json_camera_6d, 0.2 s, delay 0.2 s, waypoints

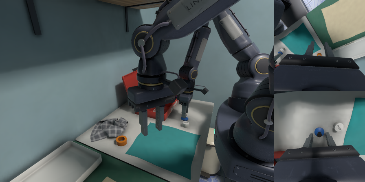R 260 120 814, 4 93 36, -49 33 -80, 44. L 40 99 408, 4 93 37, -90 20 -40, 35. Base. Camera 451, -4 -93 -36
{"right": {"position": [0.260, 0.120, 0.814], "rotation": [0.870, 0.142, -0.473, -0.492, 0.332, -0.805], "gripper": 0.044}, "left": {"position": [0.040, 0.099, 0.408], "rotation": [0.441, 0.312, -0.842, -0.897, 0.196, -0.397], "gripper": 0.035}, "base": [0.000, 0.000, 0.000]}

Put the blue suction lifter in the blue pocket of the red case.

{"right": {"position": [0.260, 0.128, 0.816], "rotation": [0.870, 0.141, -0.472, -0.491, 0.333, -0.805], "gripper": 0.004}, "left": {"position": [0.040, 0.100, 0.408], "rotation": [0.453, 0.309, -0.836, -0.891, 0.203, -0.407], "gripper": 0.035}, "base": [0.000, 0.000, -0.001]}
